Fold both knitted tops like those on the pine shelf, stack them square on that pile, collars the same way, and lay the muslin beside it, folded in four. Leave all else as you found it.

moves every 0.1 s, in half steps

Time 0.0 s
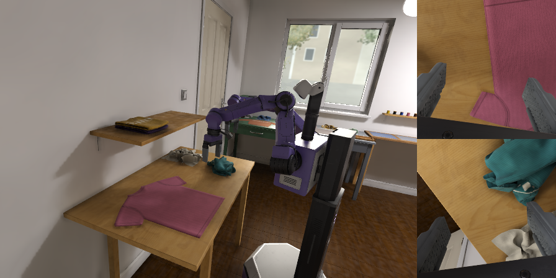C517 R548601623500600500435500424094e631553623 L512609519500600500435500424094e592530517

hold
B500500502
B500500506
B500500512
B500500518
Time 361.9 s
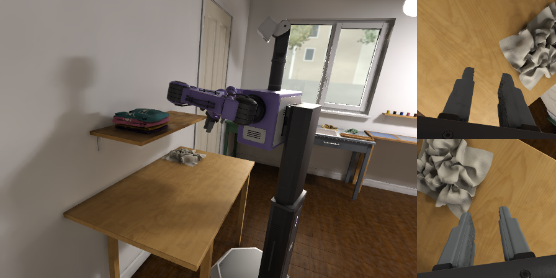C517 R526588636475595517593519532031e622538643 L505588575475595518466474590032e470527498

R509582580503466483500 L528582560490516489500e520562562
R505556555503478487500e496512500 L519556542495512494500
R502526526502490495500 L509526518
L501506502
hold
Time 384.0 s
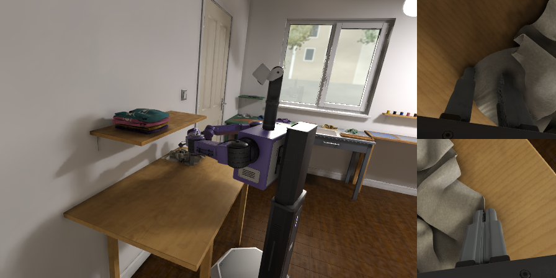C517 R500658659480594527580500560002e594593640 L482659611496600499480500598030e491594529

L496508506
L497508508500500500496
L497508508
L497508508498500501496
L497508508
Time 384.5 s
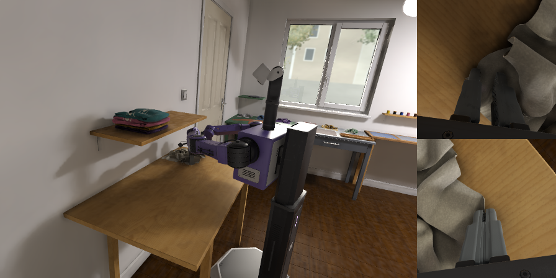C517 R500658659480594527580500560002e594593640 L482659612497600499480501598017e494594530

L497508508501500502495
L497508508501500502500
L496508506500500500497
L496508506
L498508505500500500497
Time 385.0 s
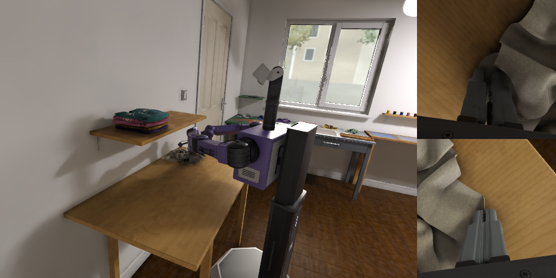C517 R500658659480594527580500560002e594593640 L481659614497600499480500598003e496594532

L498508505
L499508503499500503495
L499508503
hold
L498508501500500500500
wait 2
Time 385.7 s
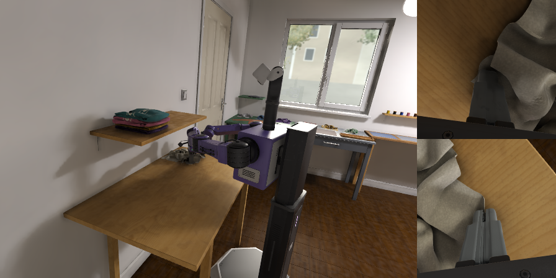C517 R500658659480594527580500560002e594593640 L481659614497600499480500598000e497594533

hold
L500494500500500500510
L502484499500502500519
L504476498499508503500
L504476496499516507516
L509480491499522507500
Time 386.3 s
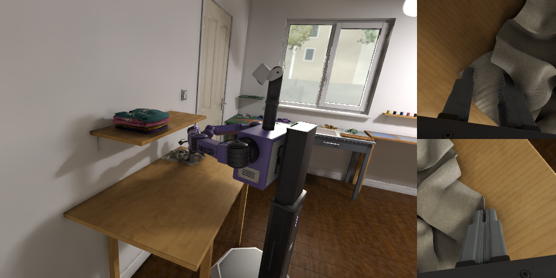C517 R500658659480594527580500560002e594593640 L482655614495600499485500599035e495592532

L511486490499526507515e477498480
L513490487499526507500
L515494486499524507500
L513496489500516504500
hold
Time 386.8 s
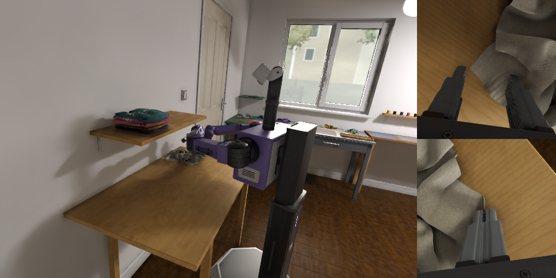C517 R500658659480594527580500560002e594593640 L485653611489599500503500600050e489592527

hold
hold
L500516504498504496500
L500528509496508493497
L499536512496510488500
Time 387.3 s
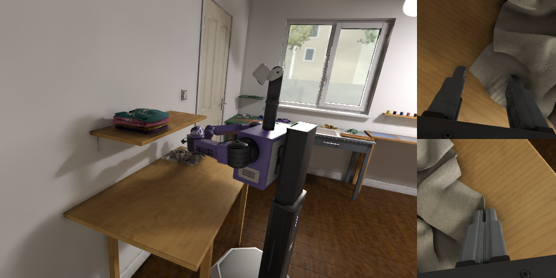C517 R500658659480594527580500560002e594593640 L485656612492600499507501600047e491593528

L499530512496512488500
L499522507497512490500
L500514504497510490500
L501510502
hold
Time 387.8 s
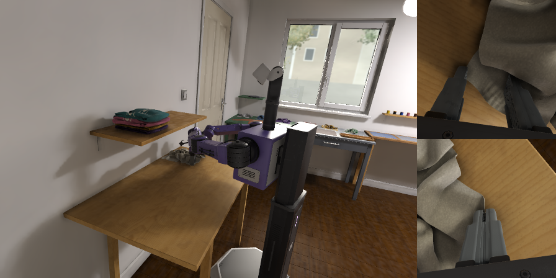C517 R500658659480594527580500560002e594593640 L485659613500600498514502599047e496595532

L500510500500502500495
hold
hold
hold
L500508500496500500496
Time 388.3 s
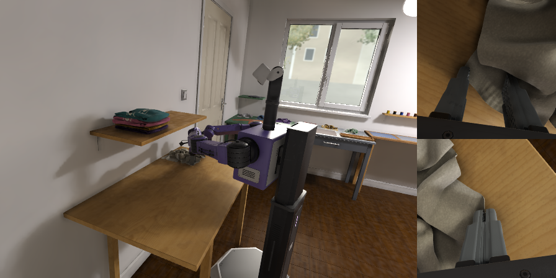C517 R500658659480594527580500560002e594593640 L485659613500600499515501599038e495595531

hold
L501508502498500501496
L499510503
L500510504498500501496
L500508504
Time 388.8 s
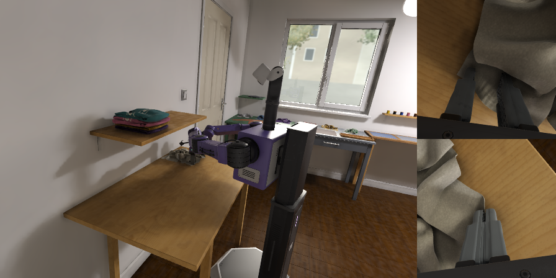C517 R500658659480594527580500560002e594593640 L485659614500600498515502599029e496595532

L500508504498500501496
L501508506
L501508506498500501496
L500508509
L500508509498498501497
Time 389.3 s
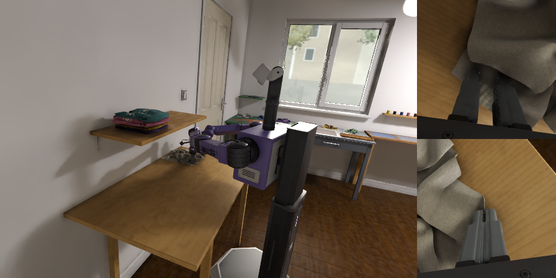C517 R500658659480594527580500560002e594593640 L485659615500600498515502599020e499595534

L500508509
L500508509498500501496
L502508508
L502508508500500500494
L500508509500498500494
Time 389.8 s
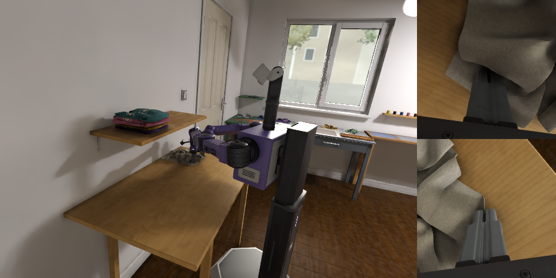C517 R500658659480594527580500560002e594593640 L486659617500600498515502599002e505594537

L499508507
hold
hold
hold
hold
hold
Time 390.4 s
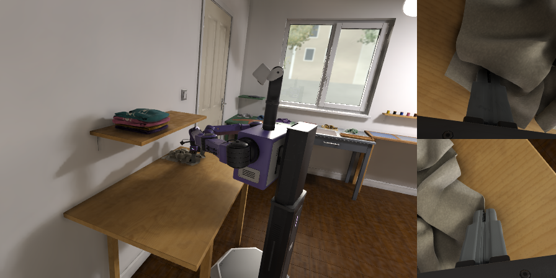C517 R500658659480594527580500560002e594593640 L486659618500600498515502599002e508594539

R500496500500502500500 L498498501502500504500
R502488499500504500500 L500488496504498509500
R503480496500506500500 L503478487506498513500e418500456
R504476494500506500500 L504474478507496514495
R508476489499510503500 L506472472507492514500
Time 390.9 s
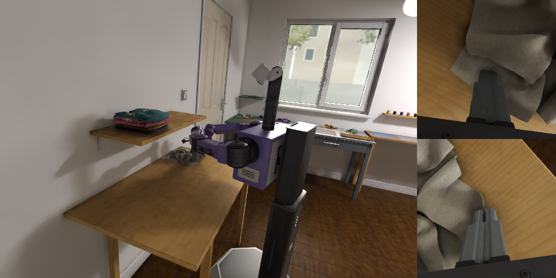C517 R501654659481594528582500557002e594591640 L486655616491600502513499599000e496594532

R513478489496512506500 L506474468510486515500
R516480487496516509500 L506476459511484517500
R519480484496516509500 L505478448513482516500
R522478478496516509500 L507478434513484516500
R526478476496516509500 L507480425512482514500e446476437
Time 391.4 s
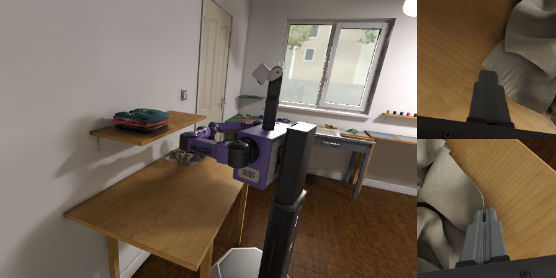C517 R505650655478593528588507546002e600590642 L488650605478597510501490600000e481588520

R530480474496516509500 L510480417510482515500e453476434
R532484475496514509500e540502504 L510482417510482515500e458478438
R522486482496510506500 L506486441e473478460
L503496470503494505500
hold
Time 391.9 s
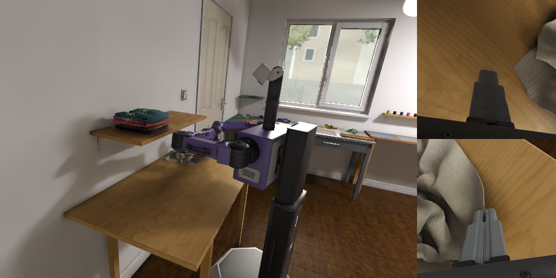C517 R510647651475593527591513539002e607590643 L489647591469594514493483598000e473584508

L498502501
hold
hold
L494506514496500496513
L484512530490500489525
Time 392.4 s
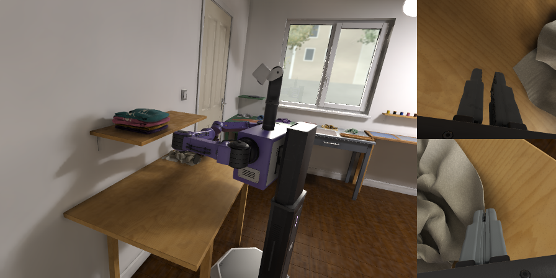C517 R510647651475593527591513539002e607590643 L488648593470595512492485599025e474584509

L479516542488500486500
L479516542488500486513
L480516541491500487500e528524542
L480516541491500487512e532528542
L479518542490498485500
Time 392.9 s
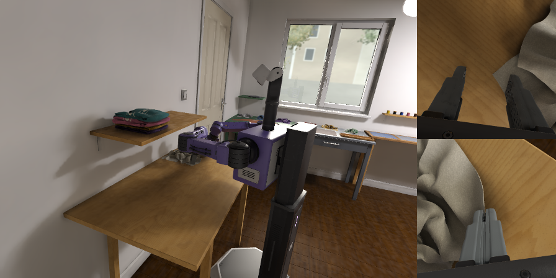C517 R510647651475593527591513539002e607591643 L484651603481598502491496600050e480588518

L479516539491498487500
L487512527
L495504512498500496500
hold
hold
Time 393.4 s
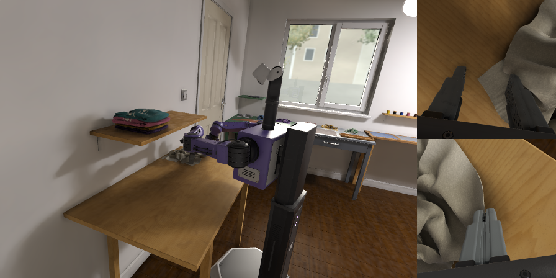C517 R510647651475593527591513539002e607590643 L482653607486599498490500600050e486590524

hold
L502514504502502499500
L505526506501506497500
L508532507500508496500
L506526508500508496500
